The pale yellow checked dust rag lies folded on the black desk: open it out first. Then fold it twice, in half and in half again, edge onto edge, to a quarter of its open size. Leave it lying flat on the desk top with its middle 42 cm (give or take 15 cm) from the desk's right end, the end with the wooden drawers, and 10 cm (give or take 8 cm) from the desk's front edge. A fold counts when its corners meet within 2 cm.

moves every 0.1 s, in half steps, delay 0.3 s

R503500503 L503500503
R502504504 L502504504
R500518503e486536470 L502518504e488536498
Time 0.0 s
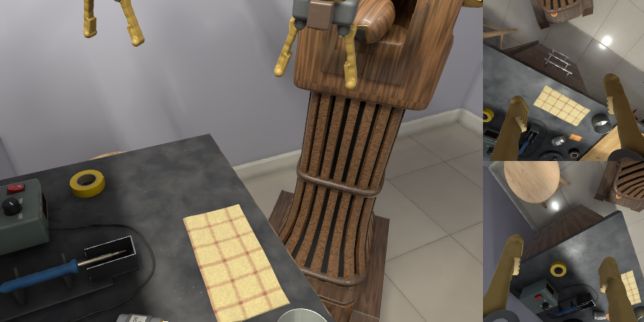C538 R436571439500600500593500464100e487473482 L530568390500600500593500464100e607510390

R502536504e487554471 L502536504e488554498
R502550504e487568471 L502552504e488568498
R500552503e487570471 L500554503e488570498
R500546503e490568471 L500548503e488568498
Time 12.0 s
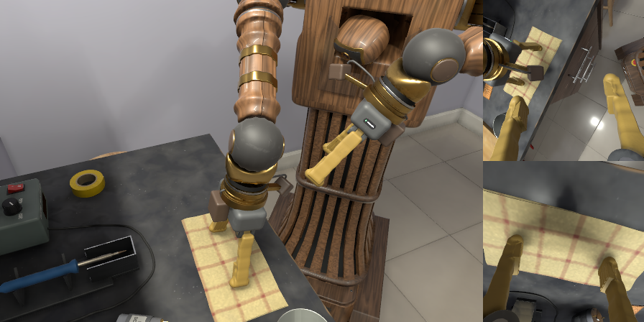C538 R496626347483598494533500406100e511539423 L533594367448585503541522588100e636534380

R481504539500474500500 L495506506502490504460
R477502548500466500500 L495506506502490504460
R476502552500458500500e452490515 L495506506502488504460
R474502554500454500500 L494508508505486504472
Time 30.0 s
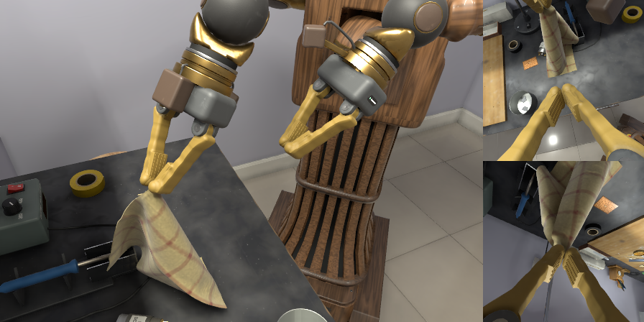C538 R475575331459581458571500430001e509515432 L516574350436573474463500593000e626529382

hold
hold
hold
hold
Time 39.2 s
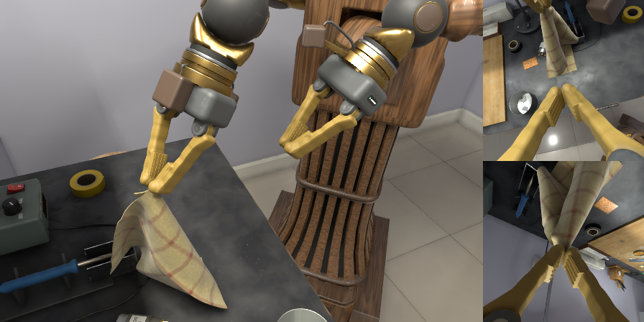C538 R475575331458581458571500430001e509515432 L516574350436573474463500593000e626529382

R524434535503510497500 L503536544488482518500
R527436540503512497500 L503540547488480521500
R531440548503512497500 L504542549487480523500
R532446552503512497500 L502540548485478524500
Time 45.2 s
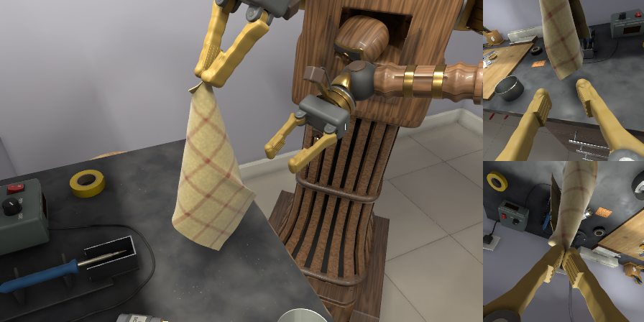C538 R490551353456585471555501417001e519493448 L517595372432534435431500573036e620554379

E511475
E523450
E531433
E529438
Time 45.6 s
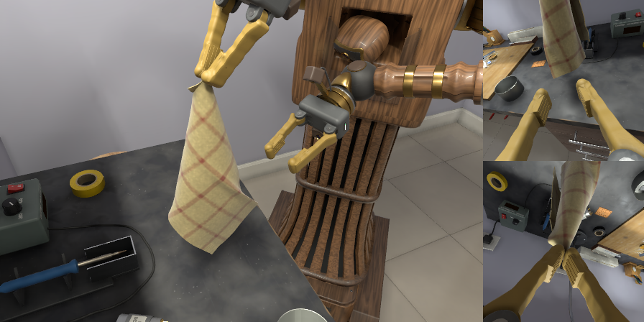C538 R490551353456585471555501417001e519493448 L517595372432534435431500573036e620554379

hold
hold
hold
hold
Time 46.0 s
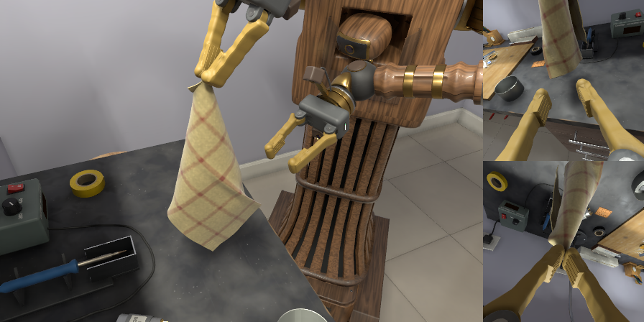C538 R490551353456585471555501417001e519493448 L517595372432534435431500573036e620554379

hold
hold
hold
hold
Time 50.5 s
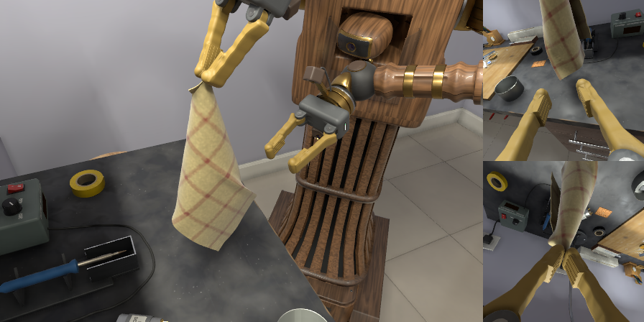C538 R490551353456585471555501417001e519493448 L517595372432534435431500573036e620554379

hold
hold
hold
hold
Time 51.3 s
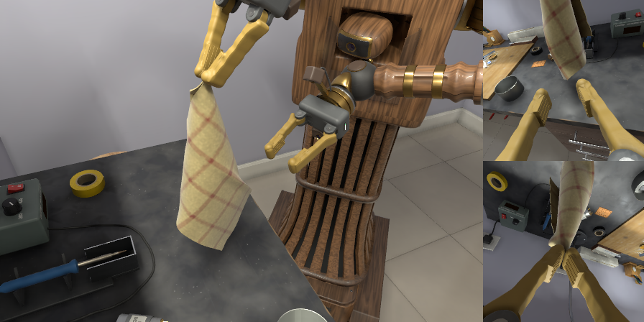C538 R490551353456585471555501417001e519493448 L517595372432534435431500573036e620554379

R503498509493514493500 L501498507500496500500
R502500511491522487500 L501498510
R504500513489528485500 L502498511500496500500
R504500513488534481500 L502498511500496500500
R502498514487538480500 L501498510500496500500
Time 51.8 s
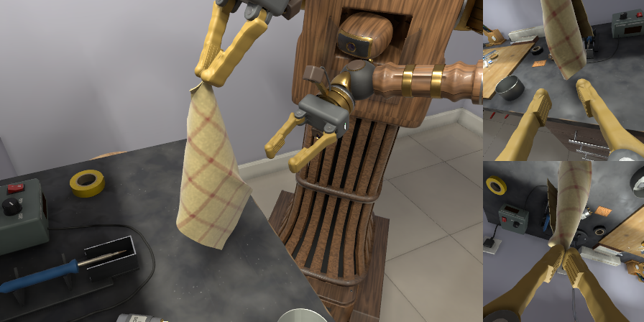C538 R490551353457585471551497414001e519493448 L517595372433534435430500572036e620554379

R502500514487538480500 L501498510500496500500
R504500516487538480500 L501498510500496500500
R504500516487538480500 L501498510500496500500
R505500517487540480500 L501498510499496501500
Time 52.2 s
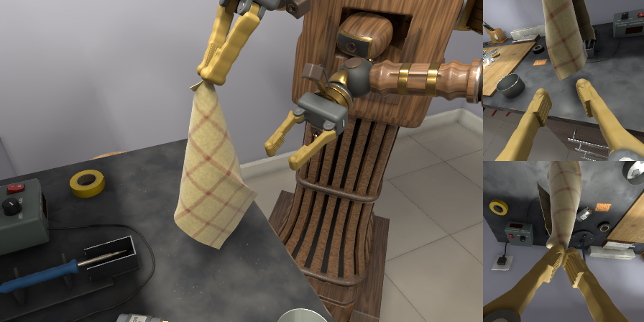C538 R490551354461588473532486406001e519493448 L517595373434534433429500570036e618554379

R504500516488540481500 L501498510499496501500
R505500514491540481500 L501498510500496500500
R505500514491540481500 L502498511500494500500
R505502514491540481500 L502498514500494500500
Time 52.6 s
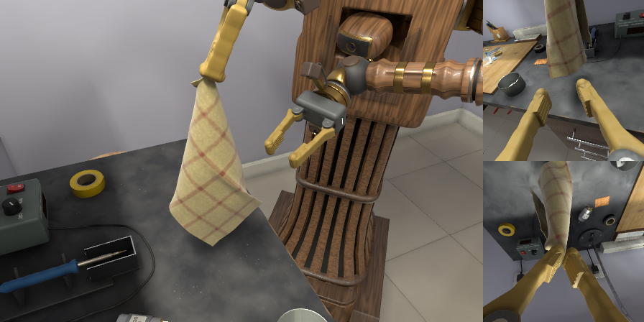C538 R491551357466591475503475403001e519492449 L517595375436534431427500568036e616555380

R505502517491540481500 L502498514500494500500
R507500516491540481500 L502496514500494500500
R507500516491542481500e481530468 L502496514500492500500
R505500514492542483500e481530468 L502496517500492500500
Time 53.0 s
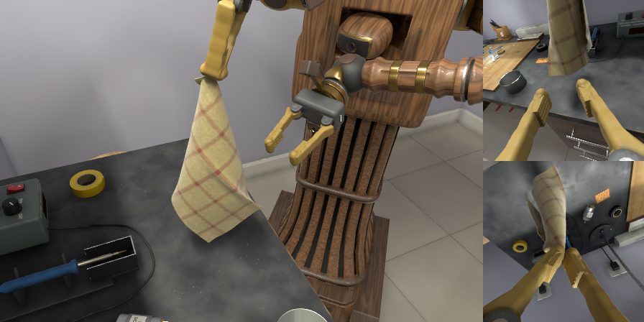C538 R491551358470593478480471407001e519492449 L517595376438534430425500566036e614555380

R507500516492542483500 L502498517500492500500
R508500514495542483500 L501498516500494500500
R508500514495542483500 L501498516500494500500
R508500514495542483500 L502498514500494500500
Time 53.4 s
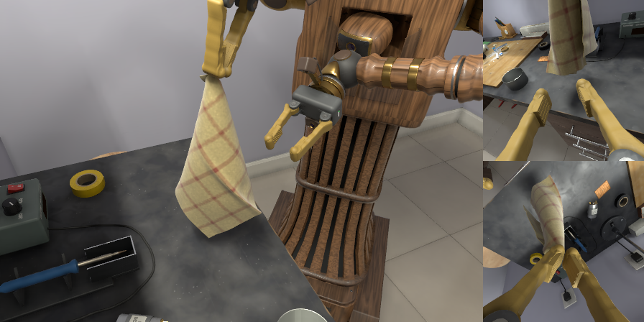C538 R492552360475595480454470417001e518492450 L518594378441534427422500563036e612555381

R508500514495542483500 L502498514499492499500
R508500514496542484500 L504498516499492499500
R508500514496542484500 L502498514
R508500514496542484500 L502498511500496500500
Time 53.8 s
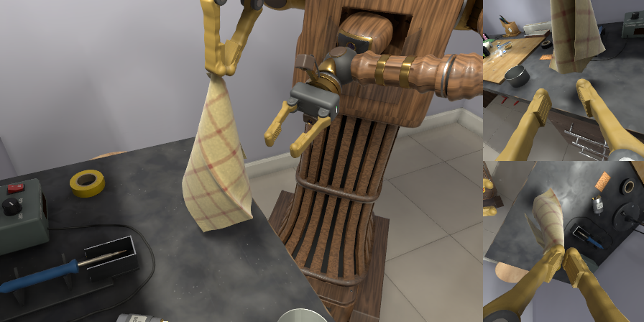C538 R493552362481597483428474435001e519492450 L518594381444534424420500559036e608556382

R508500514496542484500 L501498510500496500500
R508500514498544486500 L501498510
R508500514499544484500 L501498510500496500500
R509498513500544486500 L503498509500496500500
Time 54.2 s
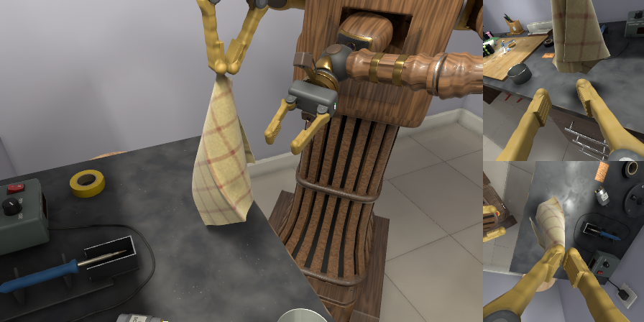C538 R494552363486598485414480454001e519492450 L518594382447534423418500557036e606556383

R509498513500542486500 L503498509
R508498512499542487500 L501498510500496500500
R508500512499542487500 L501498510
R508500512500538489500 L501498510500496500500
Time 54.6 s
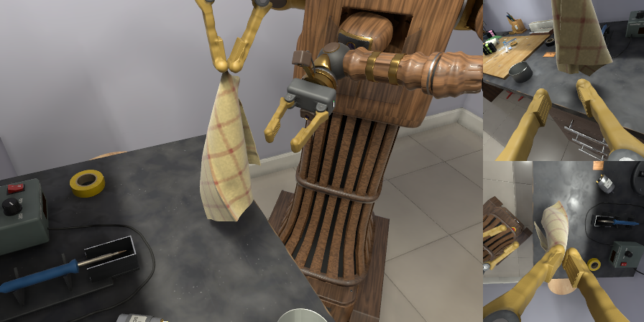C538 R495552365491599487403488478001e520492450 L518594383448534422417500555036e604557384

R505500512502532490500 L503498509499496501500
R505498509502524493500 L503498509
L501498507500498500500
hold
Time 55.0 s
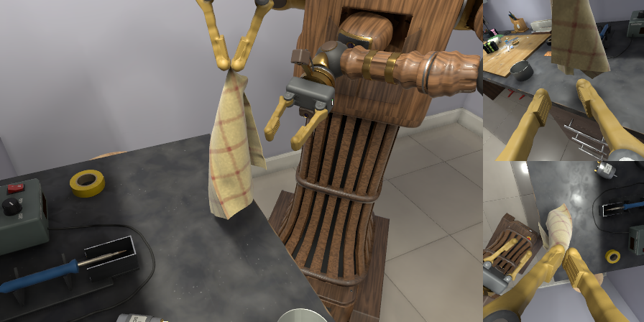C538 R497552366495599489400496503000e521492449 L518594384450534421415500553036e603557384

hold
R501500507 L500498503
hold
hold
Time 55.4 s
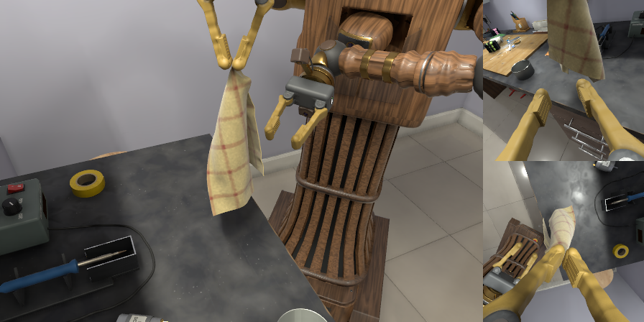C538 R497552366497599490401498511000e521492449 L519594385451534420415500552036e602558385

hold
hold
hold
hold
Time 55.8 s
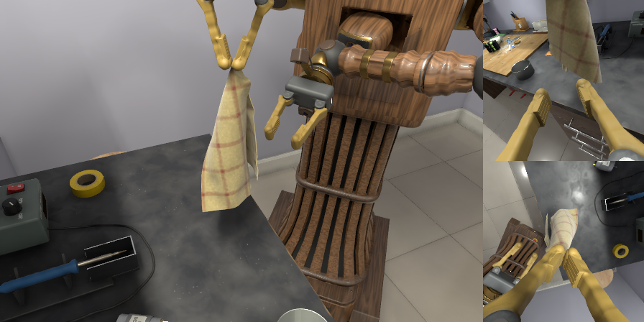C538 R497552366497599490401498511000e521492449 L518594385451534420415500552036e602558385

hold
hold
hold
hold
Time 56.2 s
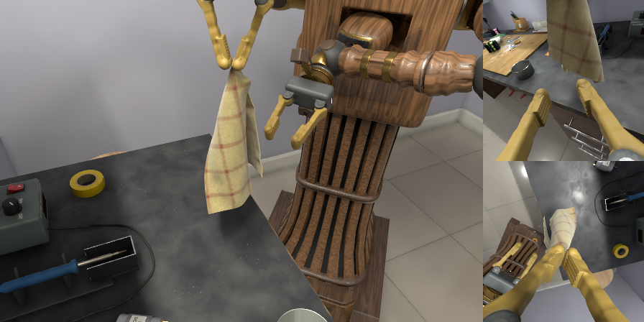C538 R497552366497599490401498511000e521492449 L518594385451534420415500552036e602558385

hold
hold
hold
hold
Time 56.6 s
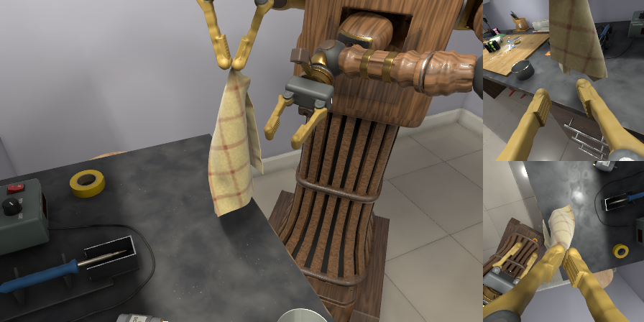C538 R497552366497599490401498511000e521492449 L518594385451534420415500552036e602558385

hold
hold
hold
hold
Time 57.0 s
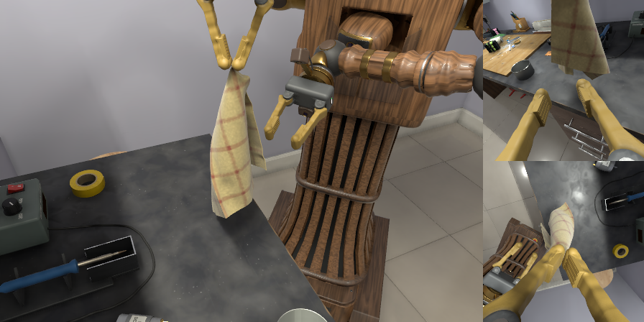C538 R497552366497599490401498511000e521492449 L518594385451534420415500552036e602558385

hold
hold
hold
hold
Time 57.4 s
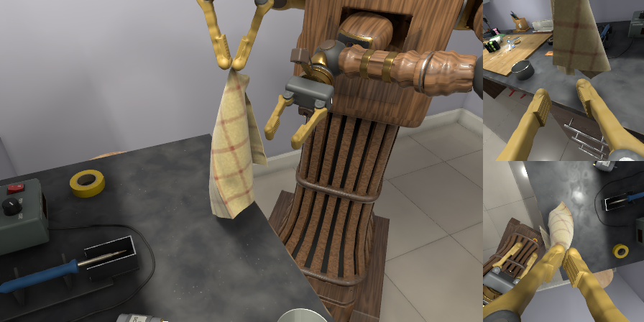C538 R497552366497599490401498511000e521492449 L518594385451534420415500552036e602558385

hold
Le513530496
Le521564497
Le525592501
Le527604508
Le525606515
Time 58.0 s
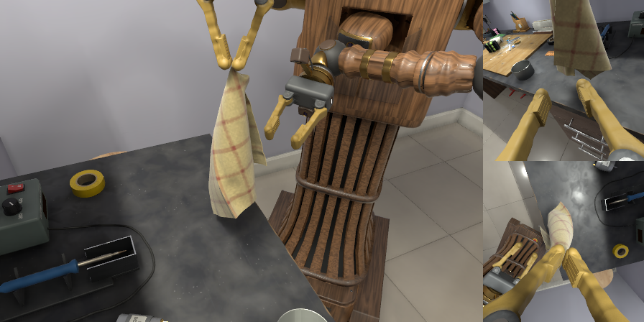C538 R497552366497599490401498511000e521492449 L518594385451534420415500552036e603561385

Le522606523
R501500504500502500500 Le520604530
L500498503499500501503e517600539
L500504503494496503503e509578536
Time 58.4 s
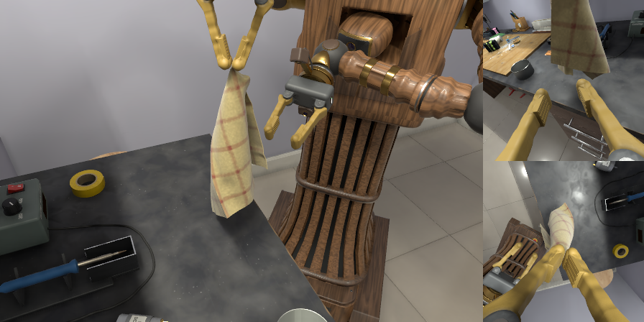C538 R497552366497599490401498511000e521492449 L518594385451535420415500552036e605575386

R503498506 L499512501490490504500
L494524500486484505500
L489534500480478508500
L485540498478474509500
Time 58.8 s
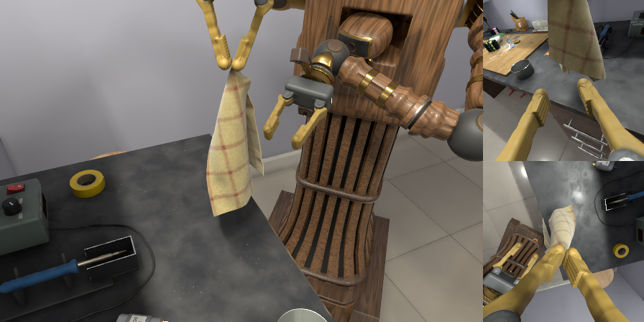C538 R497552366497599490401498512000e521493449 L518594385451534420415500552039e607591393

L483542497476472509500
L478536491476474509500
L474530486478478509500
L468520480483482508500
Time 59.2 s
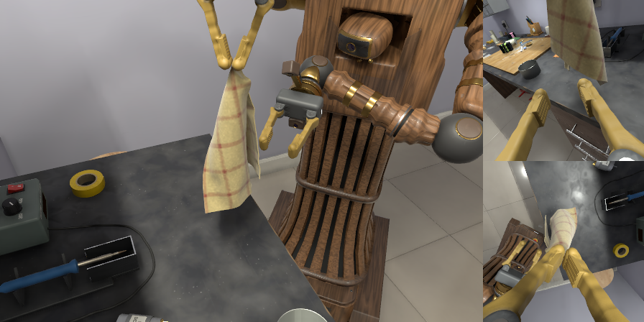C538 R497552366497599490401498512000e521493449 L516600384462522410408501539039e600597399

L465512478488486505500
L466508475490488504500
L467504476491490503500
L477502484494494503500
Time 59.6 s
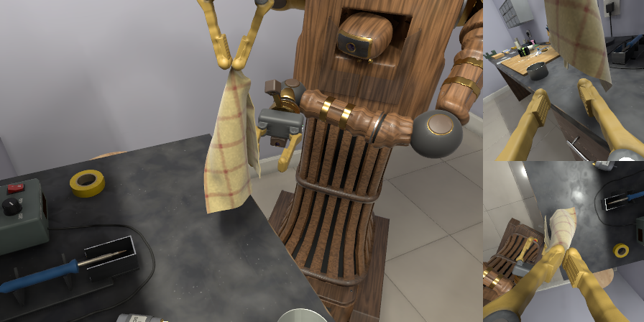C538 R497552366497599490401498512000e521493449 L511606381474509404403501526039e593598405

hold
L497498500499500501500
L501498501
hold
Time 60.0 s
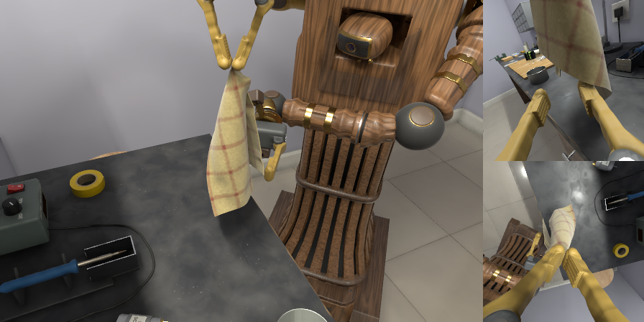C538 R497552366497599490401498512000e521493449 L506607377480504402402500520039e588597409

hold
hold
hold
hold
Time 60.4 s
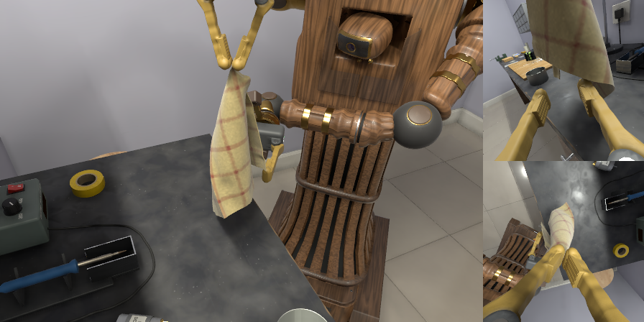C538 R497552366497599490401498512000e521493449 L506607377480503402402500520039e588597409

hold
hold
hold
hold
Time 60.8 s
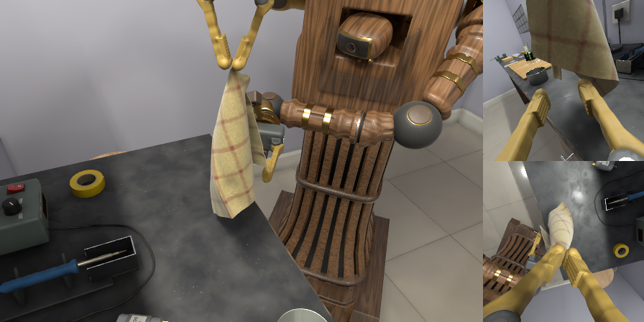C538 R497552366497599490401498512000e521493449 L506607377480503402402500520039e588597409

L502496493493498501500
L505492485487496501500
L505488476483494502500
L507484475481494504500
L505482476483496502500
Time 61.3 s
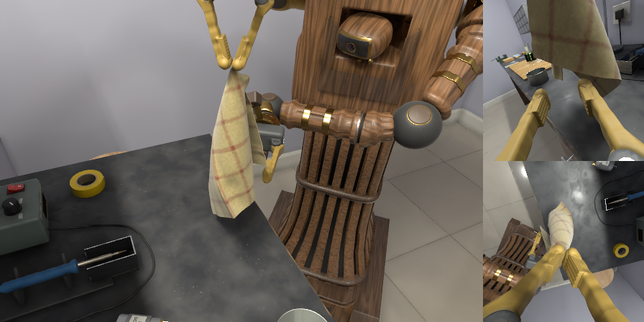C538 R497552366497599490401498512000e521493449 L506607376481501402402500519039e588596409

L506480480486496502500
L505480482490496501500
L505480485491498503500
hold
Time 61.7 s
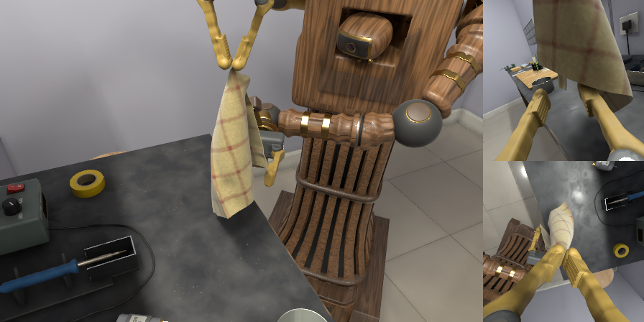C538 R497552366497599490401498512000e521493449 L506605371484491402401500516039e587595409

hold
hold
hold
hold
